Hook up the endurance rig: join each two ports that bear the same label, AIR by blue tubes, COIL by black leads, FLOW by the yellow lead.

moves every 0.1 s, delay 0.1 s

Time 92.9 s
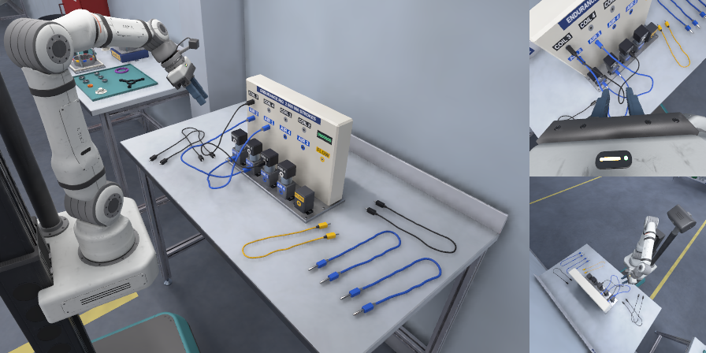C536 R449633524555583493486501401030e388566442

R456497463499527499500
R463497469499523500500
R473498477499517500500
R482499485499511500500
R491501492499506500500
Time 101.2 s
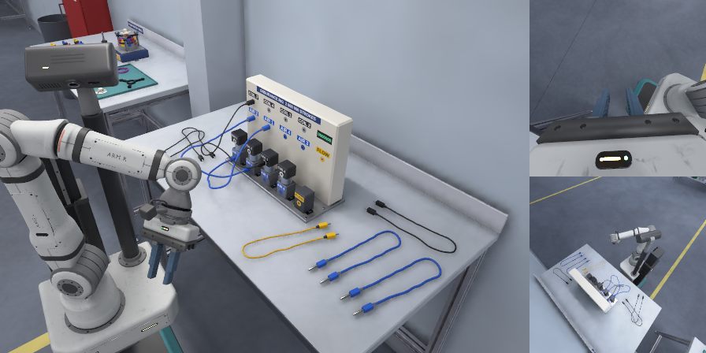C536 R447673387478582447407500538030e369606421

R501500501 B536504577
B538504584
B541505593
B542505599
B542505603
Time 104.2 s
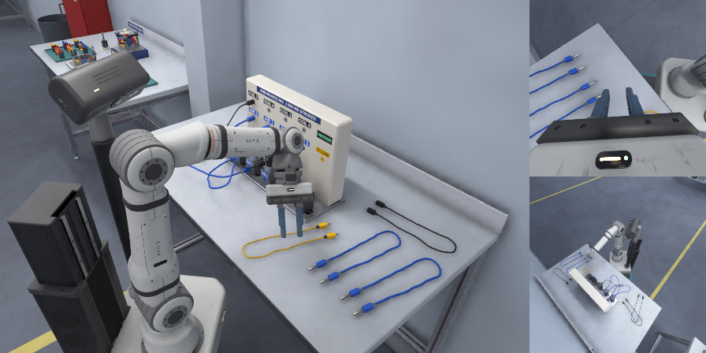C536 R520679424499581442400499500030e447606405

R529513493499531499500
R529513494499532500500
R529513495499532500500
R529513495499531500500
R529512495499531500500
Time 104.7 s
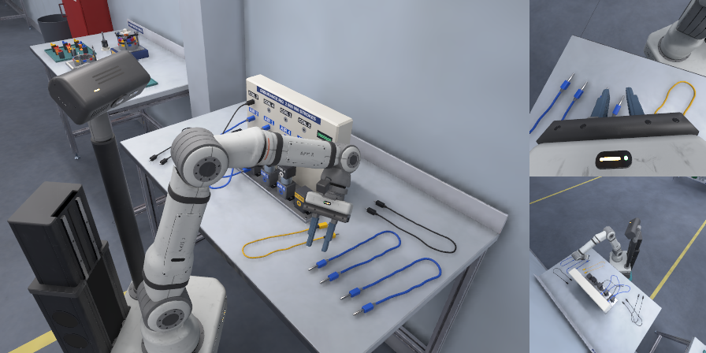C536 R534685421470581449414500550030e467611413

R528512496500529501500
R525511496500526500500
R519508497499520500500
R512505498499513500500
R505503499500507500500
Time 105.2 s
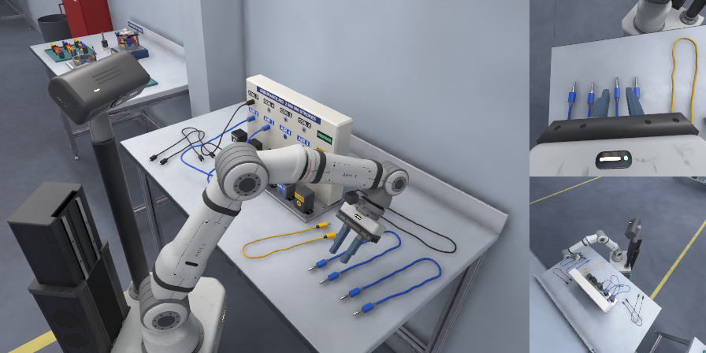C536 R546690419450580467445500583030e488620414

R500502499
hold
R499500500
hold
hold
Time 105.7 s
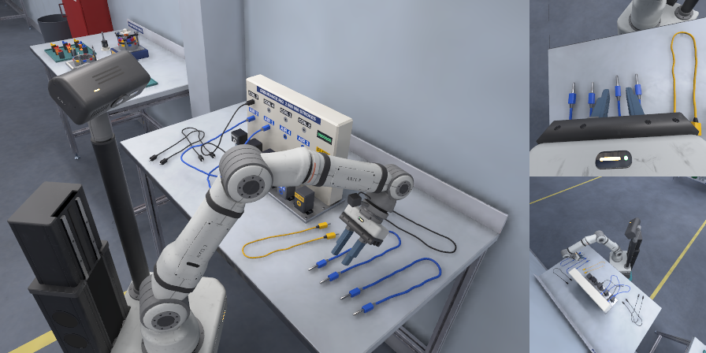C536 R547691419449580469448500585030e490621413

R498510498
R497521497
R497525497
R497522498
R497517498
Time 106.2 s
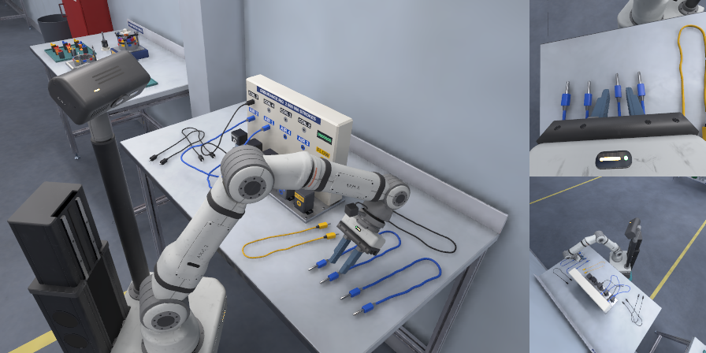C536 R545700418448580469448500585030e491622413

R498513498
R498512499
R498510499
R498506499
hold
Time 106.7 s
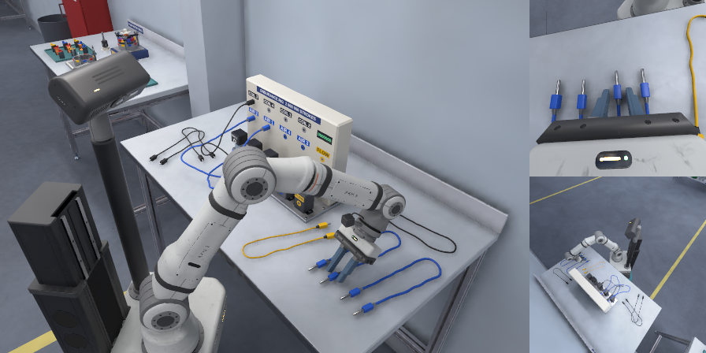C536 R545705417449580469448500585030e492622413

hold
R500501500500501500471
hold
hold
hold
hold
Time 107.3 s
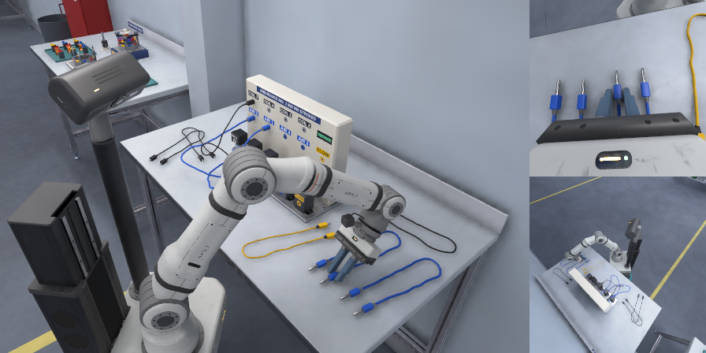C536 R545705417449580469449500586016e492622413

hold
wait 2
R500491499500498500500
R500479499500495500500
R501464498500490500500
R503454498500485500500
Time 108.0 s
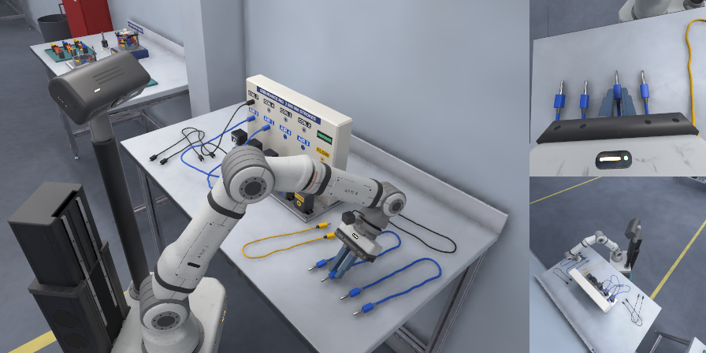C536 R545700417450580467445500583013e489620413

R506450497500480500500
R507449497500476500500
R509451497499474501500
R509452497499473500500
R509453498500474500500
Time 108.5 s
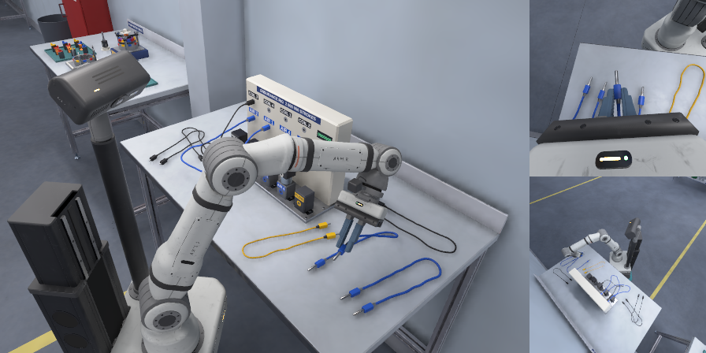C536 R548674415467580450416500555013e479616414

R508453498500474500500
R508456500500474500500
R507458501500474500500
R504460503500474500500
R503462504500474500500
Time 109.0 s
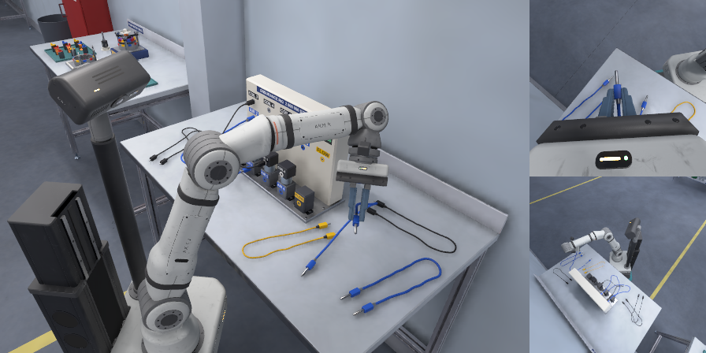C536 R552653415491580441401500515013e472613413

R502465507499474500500
R501467508500474500500
R499470511500474500500
R497472513500474500500
R494476516500473500500
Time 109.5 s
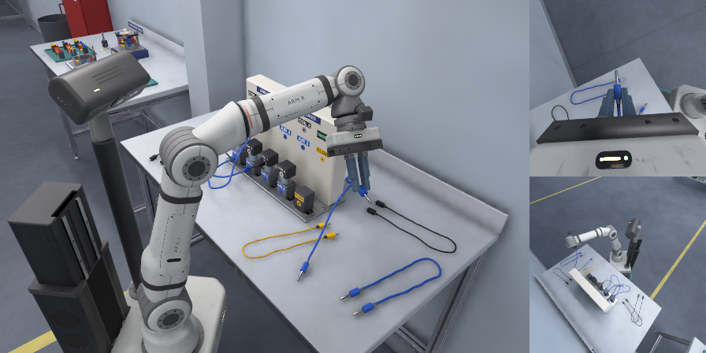C536 R553633420522580444407500464013e459608410

R492479517500473500500
R488483520500474500500
R486487523501474500500
R483491526501474500500
R480495528500474500500
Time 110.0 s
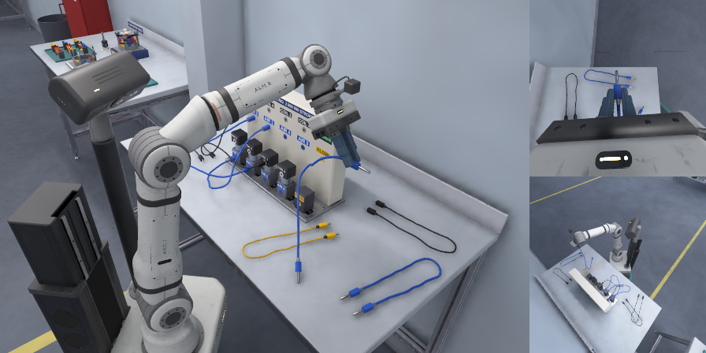C536 R548625429543580458430500428013e448606405

R476501532500474501500
R473507535500475501500
R469513537501476500500
R467517539501477500500
R466521539501478501500
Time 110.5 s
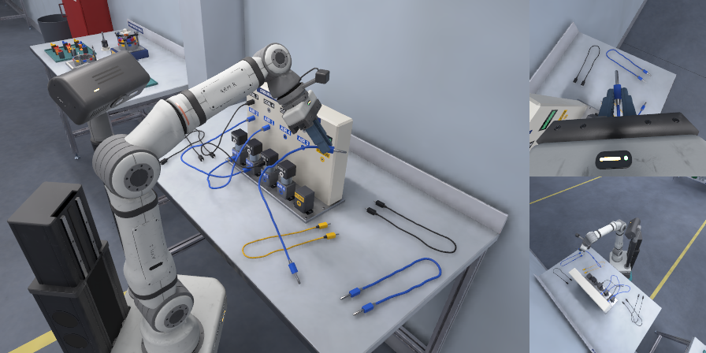C536 R535626446558579481470500405013e435606396

R466524539500480501500
R466526538500482501500
R465527538500483501500
R465528538501483501500
R465528538501483501500
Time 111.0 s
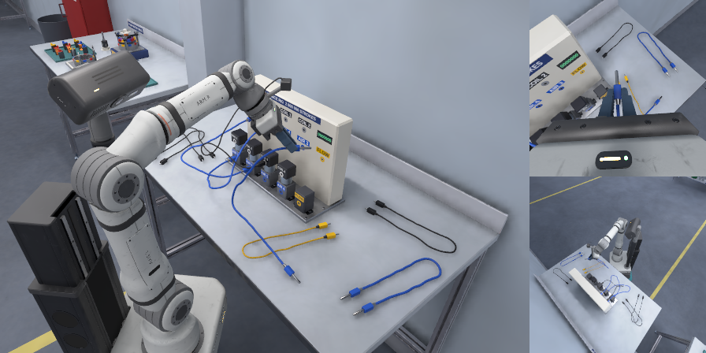C536 R517638466560580502505499400013e431607388

R466530536500483501500
R467533535500484501500
R469537532500484501500
R472541528501484501500
R477547520501486500500
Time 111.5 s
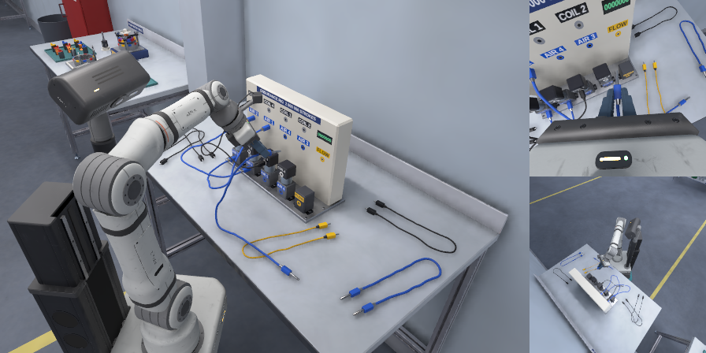C536 R499655484557580520534499406013e433607385

R483552513500488500500
R488554513500489501500
R492553516500491501500
R494549523500492501500
R494544528500492500500
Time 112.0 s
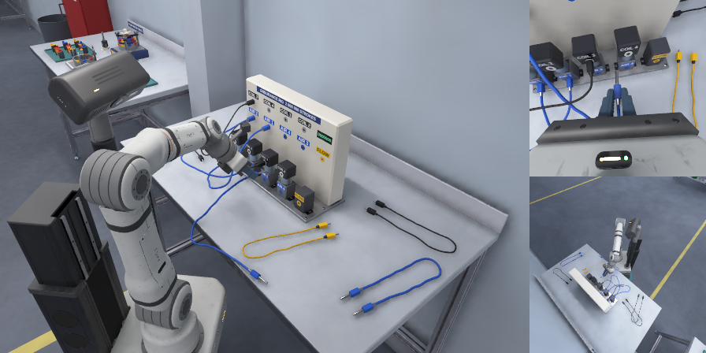C536 R490683494550580533555500416013e436606392

R495535526500493500500
R496526519500495500500
R498515511
R500507506
R501502503
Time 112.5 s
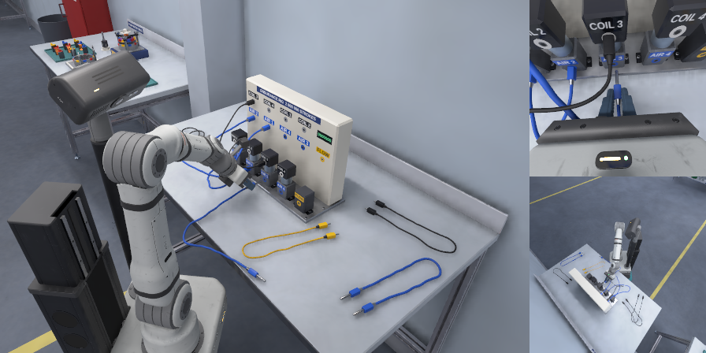C536 R488698504547580537562499421013e440606404

hold
R501500501
R501499500
hold
hold
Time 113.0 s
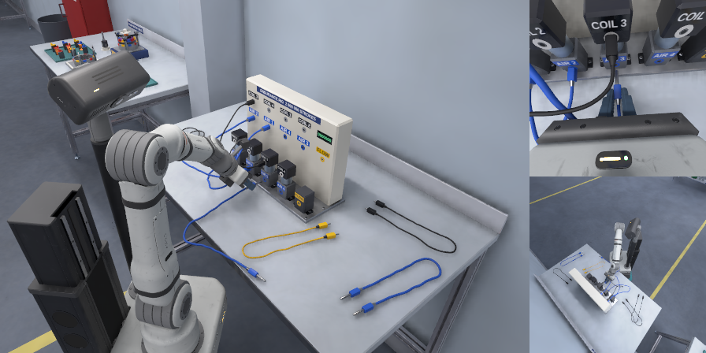C536 R489698505547580537562500421013e440606405

R502499502
R505499505
R508499507
R509499508
R510500508
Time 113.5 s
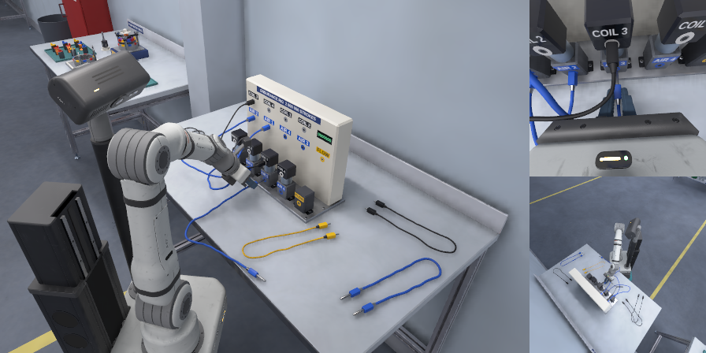C536 R491698507547580537562500421013e441606407

R511499508
R511499508
R512499509
R513500510
R513499511
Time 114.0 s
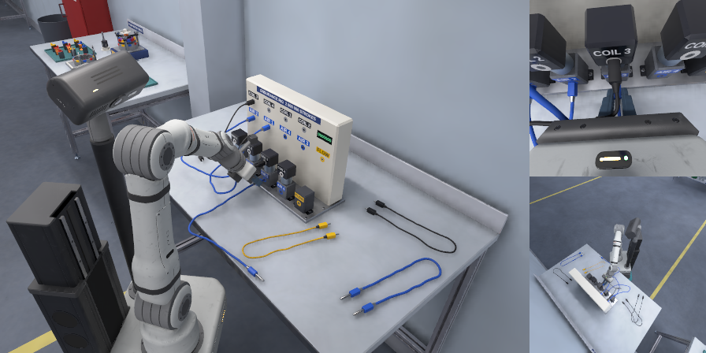C536 R494698510547581536562499421013e442607411

R515499512
R517499514
R517499513
R515499512
hold
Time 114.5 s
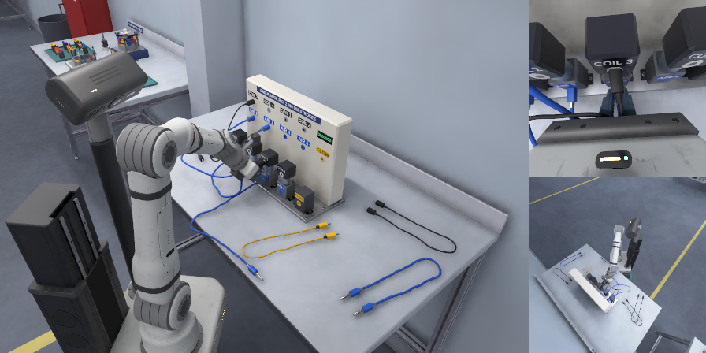C536 R497698512547581535561499421013e443607414

hold
R507499506
R502499502
R500499500
R499499499
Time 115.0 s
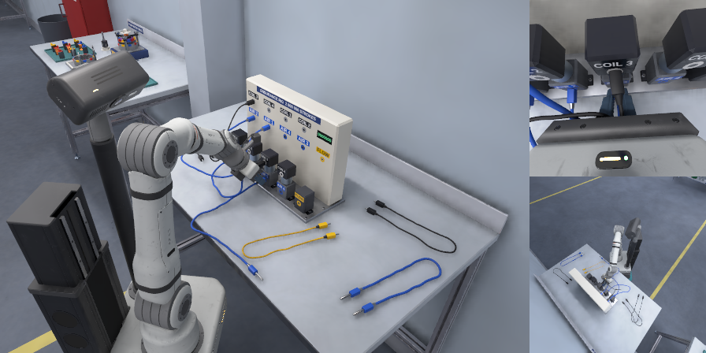C536 R497698512547581535561499421013e443607413

hold
hold
hold
R500500500500500500500
hold
hold
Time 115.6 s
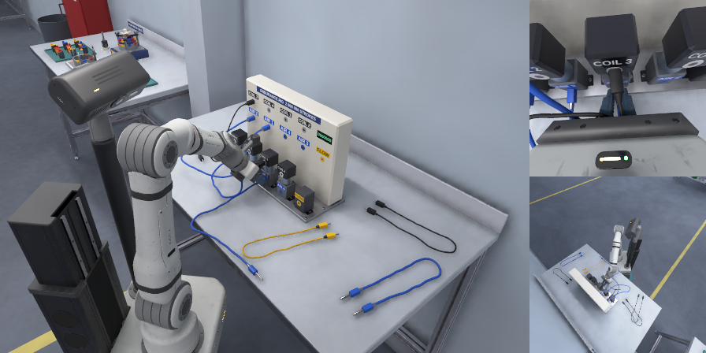C536 R497698512548580536561499421013e443607413

hold
R499499499501500501516
R498498499
hold
R498496498
R495492496
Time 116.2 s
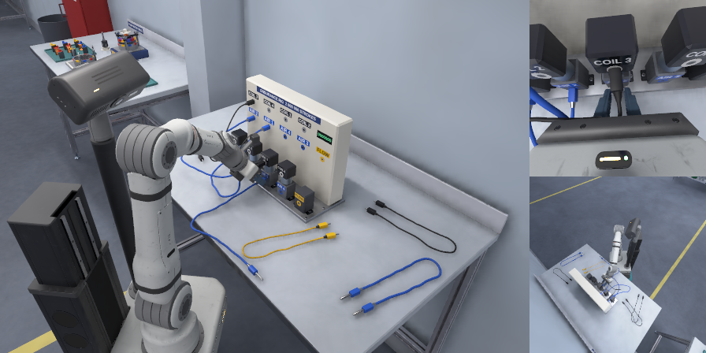C536 R496698511548580537561500421028e443607412

R491483491500502500500
R487473482500505500500
R487469474500507500500
R494470460500509501500
R502476449500513501500
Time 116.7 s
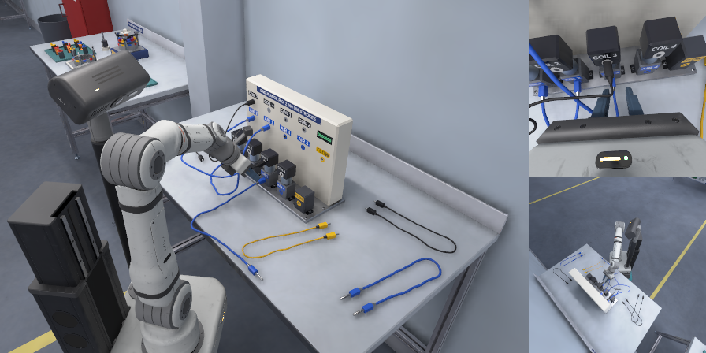C536 R491686503550580534555500417029e439606401

R507485443499520501500
R507492444499527502500
R506497445499531502500
R505498446499532502500
R503500447499532502500
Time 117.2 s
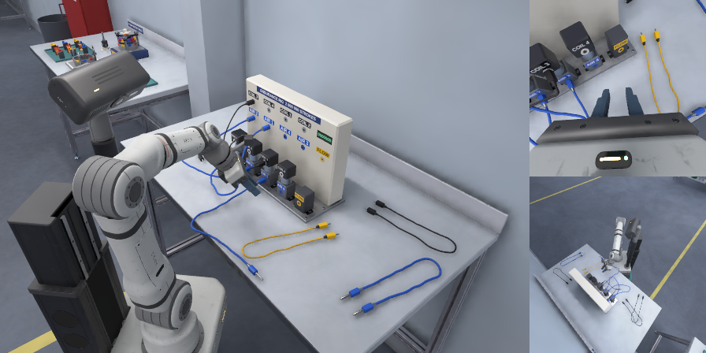C536 R494680474557582511517501401029e433607383

R502502447499533503500
R500503447499533503500
R498504448500532502500
R495505449500532502500
R494506450500532502500
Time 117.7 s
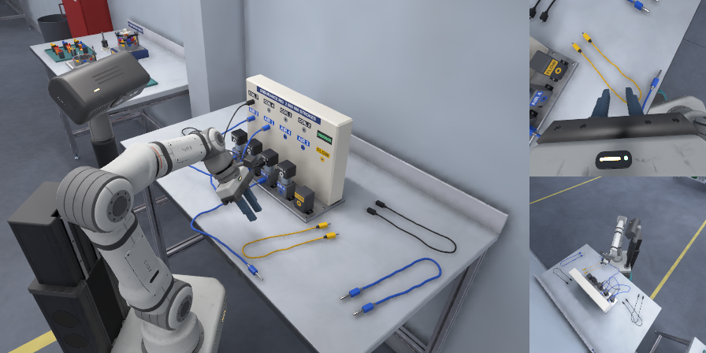C536 R494681447550584480461501408029e429609377

R493507455501529502500
R492508461501526502500
R492511471500522501500
R494515482500519501500
R496516491500515501500
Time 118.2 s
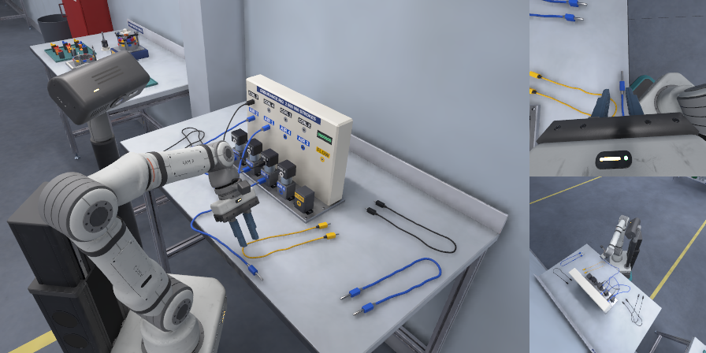C536 R490686427533586461423500436029e422610374

R498514496501512501500
R500510499
R501505498500502500500
hold
hold
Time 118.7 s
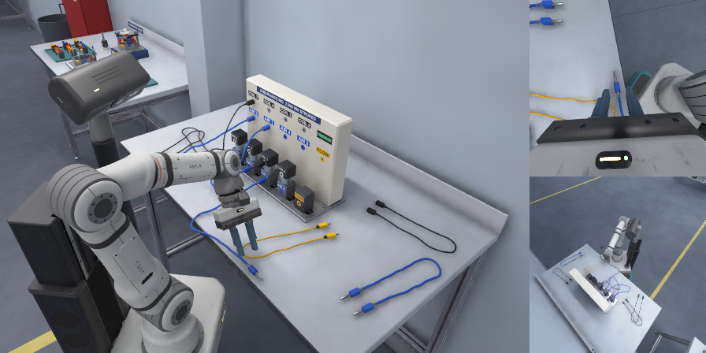C536 R490691425526587458415500447029e424609378

hold
R502510498
R504520496
R505524495500501500500
R504521495
R503517496
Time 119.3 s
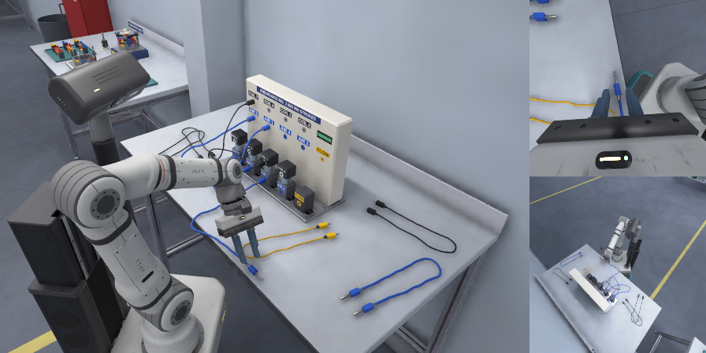C536 R491699423526587457415500448029e425608382

R502513497
R502512498
R501510498
R501506499
hold
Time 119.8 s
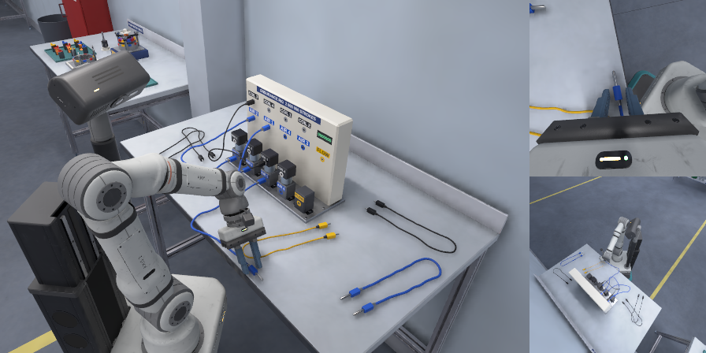C536 R492705422526587457415500448029e426607384

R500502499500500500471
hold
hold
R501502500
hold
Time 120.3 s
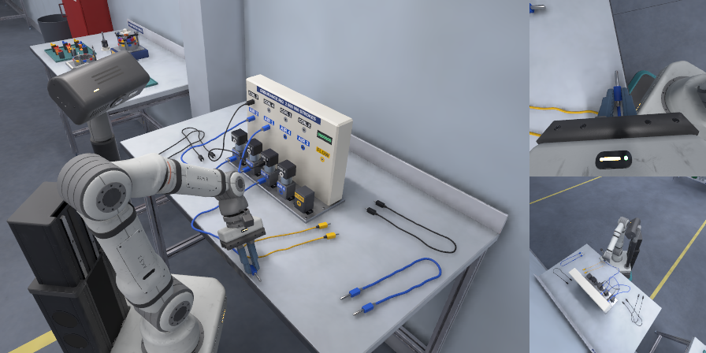C536 R492705422526587458415500448013e426608384

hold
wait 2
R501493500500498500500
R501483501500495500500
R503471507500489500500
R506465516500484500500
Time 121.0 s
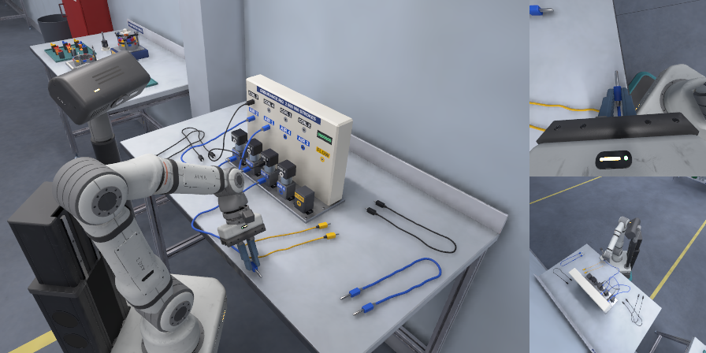C536 R493699423530587460419500441014e424609380

R511468528500479500500
R514475537500476500500
R515480542499475500500
R515481543500474500500
R515481543500474500500
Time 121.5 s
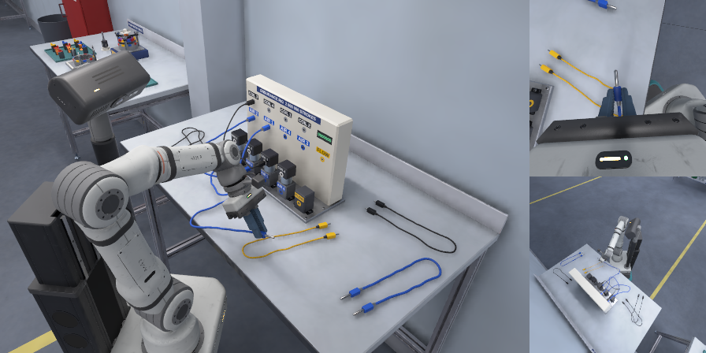C536 R499686440542586473446500416013e426608380

R515481543501474500500
R515482544500475500500
R514482543500475500500
R513482544500474500500
R513481543501474500500
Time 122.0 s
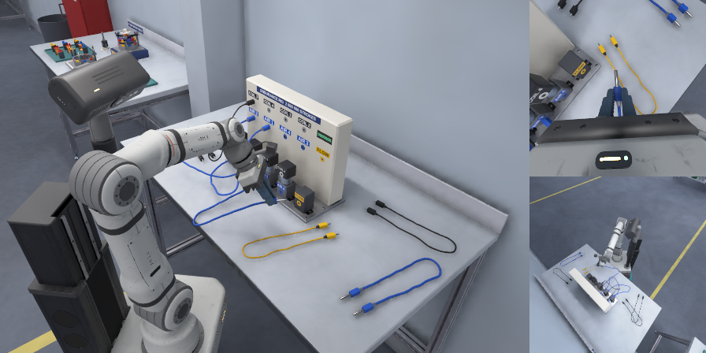C536 R507676465550587497494499400013e432607388

R513481543501475500500
R513481543501475500500
R513482544500474500500
R512482543500474500500
R513485542500476500500
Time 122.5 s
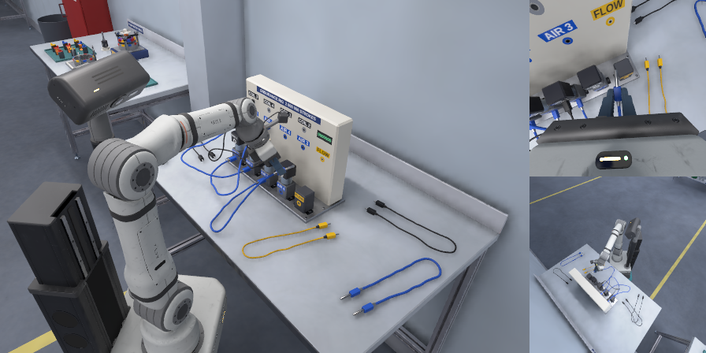C536 R513666487546587519539500408013e437606397

R513489538501479500500
R512497531501484500500
R511502522500489499500
R508503514500494499500
R505503507
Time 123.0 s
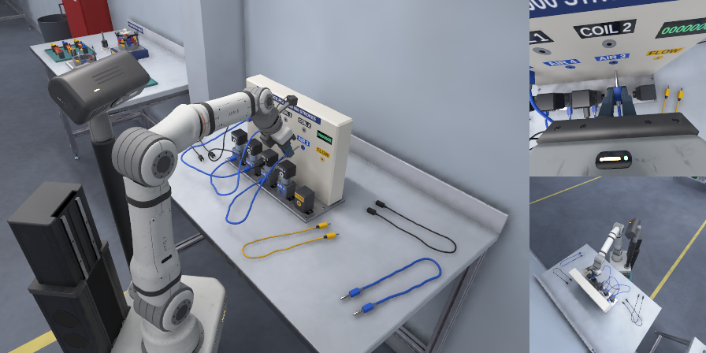C536 R519665502540587530562500421013e444606407

R502501503
R501500501
R501500501
hold
hold
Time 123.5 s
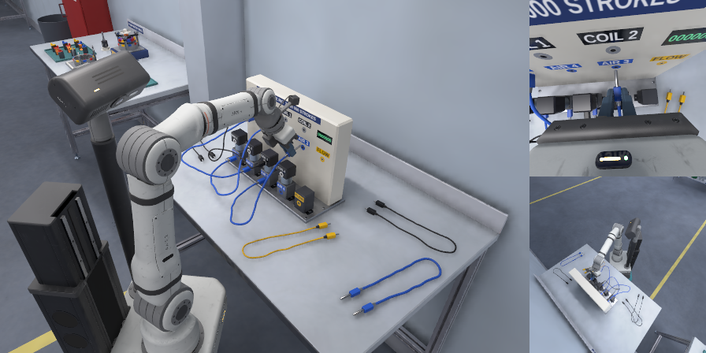C536 R520665503540587531562500421013e444606408

hold
hold
hold
hold
hold
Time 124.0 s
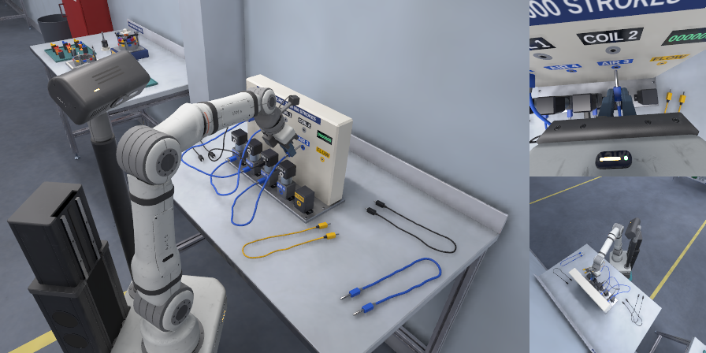C536 R520665503540587531562500421013e444606408

hold
R500500500497500505500
R500500500494500509500
R500501500492500511500
R500500499492500510500
R500500500494500508500
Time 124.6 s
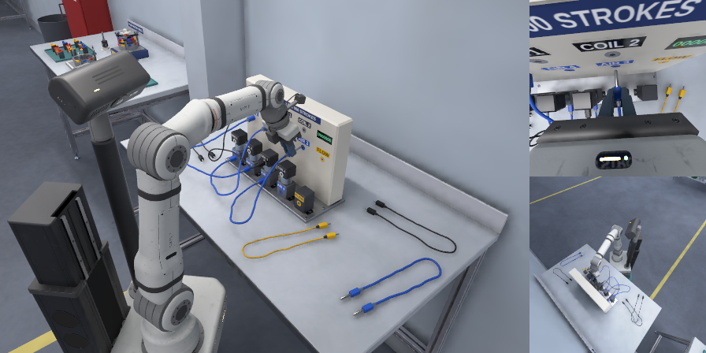C536 R520665503529593523562500421013e448607412

R500500500496500506500
R500500500497501503500
hold
R500500500499500501500
hold
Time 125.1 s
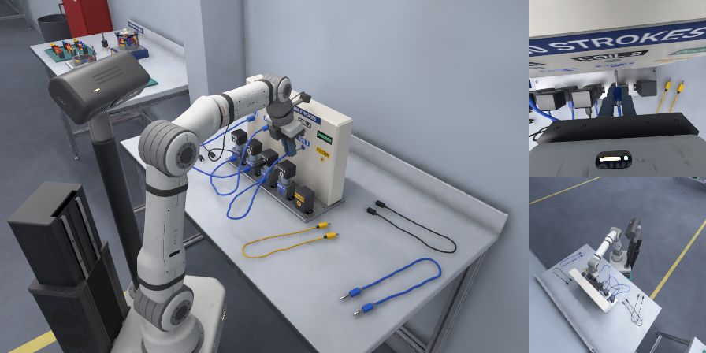C536 R520665503522596517561500421013e452608417

hold
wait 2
R502500501
R503500503
R505500504
R505499504
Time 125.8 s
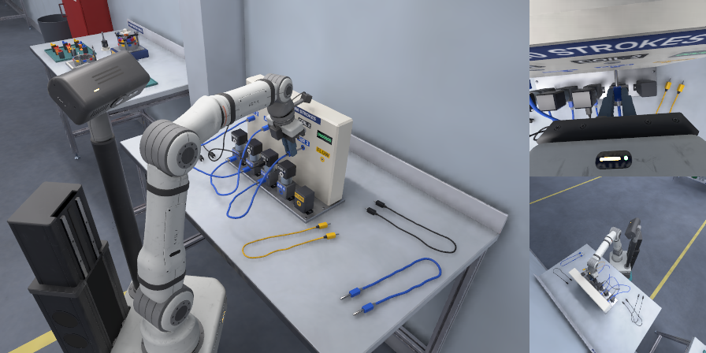C536 R521665504522596517561500421013e453609419

R505499503
R504500503
R504500503
R505500504
R505500504
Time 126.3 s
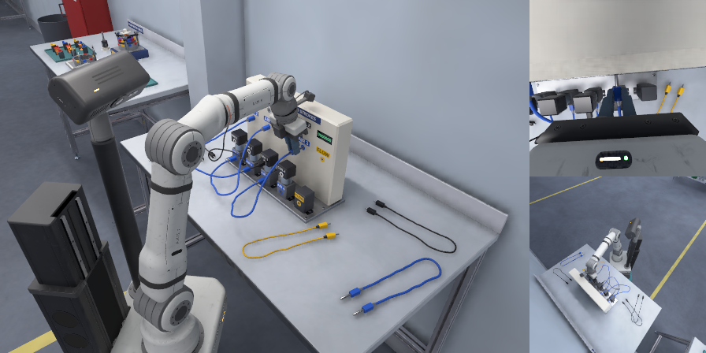C536 R523665505522596517561500421013e454609420

R505500504
hold
hold
R500500500
hold
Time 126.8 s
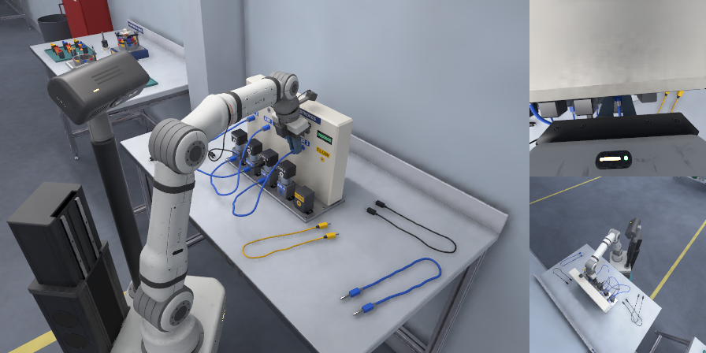C536 R524665506521596516561500421013e456610422

R500500500500500500500
hold
hold
hold
R500500500500500499510
R500500500501500499507
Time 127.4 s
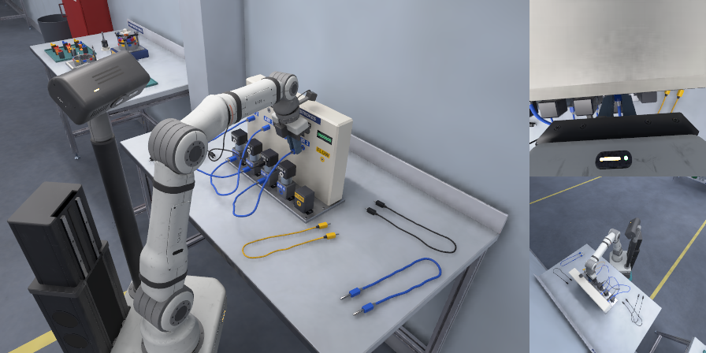C536 R524665506521596517561500421013e455610422

R499500499503500496500
R499500499506500492500
R498499498508500489500
R499499499509500489500
R499500499507500491500
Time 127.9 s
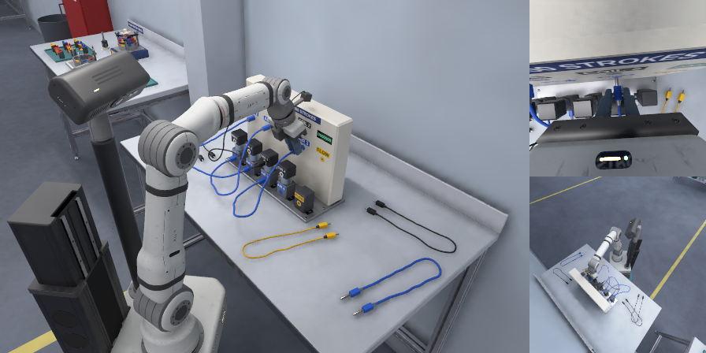C536 R524665506531592524561500421020e451608416

R499500500504500494500
R499500500502500497500
R500499500502500499500
hold
hold
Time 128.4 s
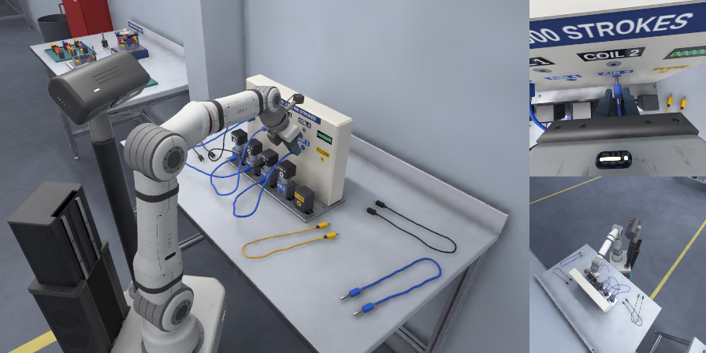C536 R523665505540586531561500421020e447607411

hold
R500500500499500499480
hold
hold
hold
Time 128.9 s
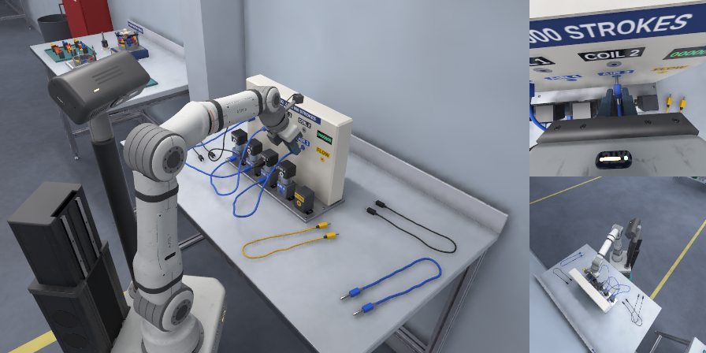C536 R523665506541586530561499421013e447607411

hold
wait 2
R503500502
R507500505
R511500508500500499500
R513501510
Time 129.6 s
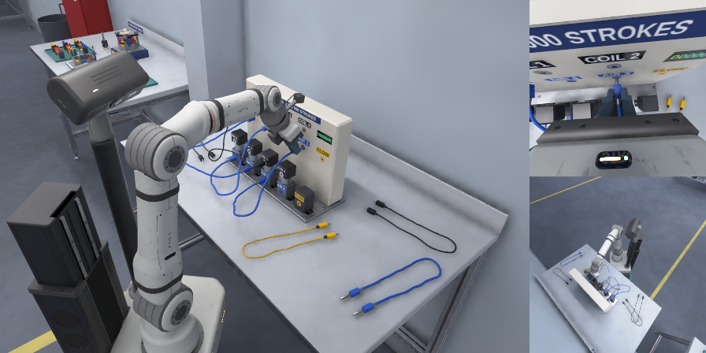C536 R524665506540587530561499421013e447607412

R514501511
R517501513
R517501513
R514501511
hold
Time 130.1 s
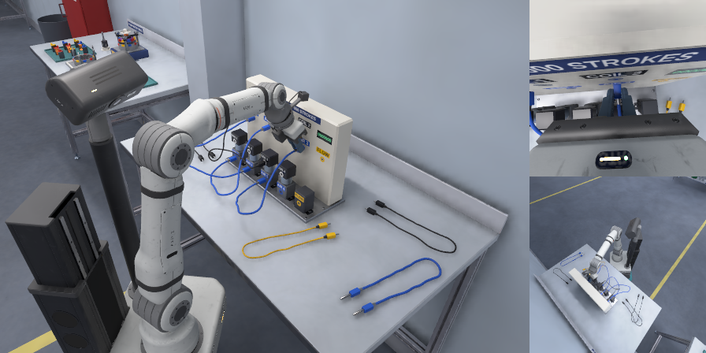C536 R527665508539588529561498421013e451608416

hold
R507501506
R502501502
R500501501
R499501500
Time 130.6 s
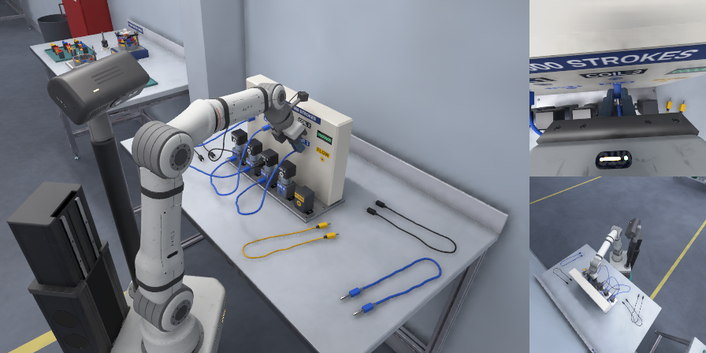C536 R527665508540587530561499421013e450608415

hold
hold
R500500500500500500500
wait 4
R499500500500500500516
R499500500501500500500
hold
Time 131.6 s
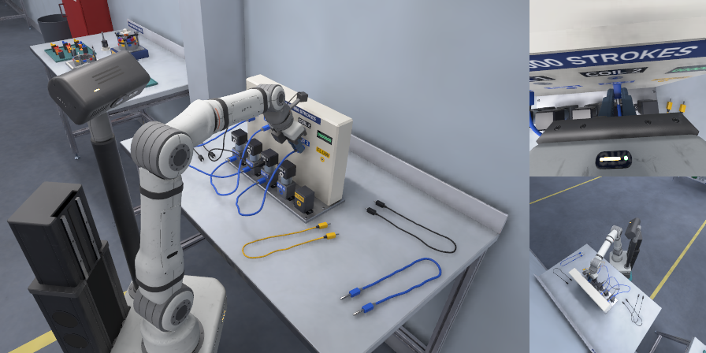C536 R526665508540586530561499421014e449607414

R498498499
R496491496500502500500
R493483493500504500500
R492478486500509500500
R494479479500515500500
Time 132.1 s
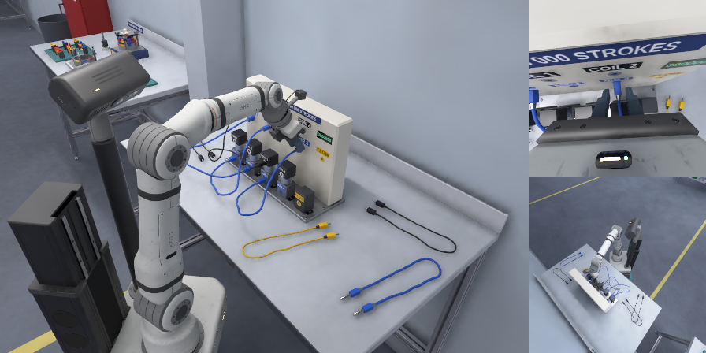C536 R525661506541586530559499419029e447607412

R502489470500522500500
R511501465500527500500
R516509462500530500500
R517511461500531500500
R517512461500531500500
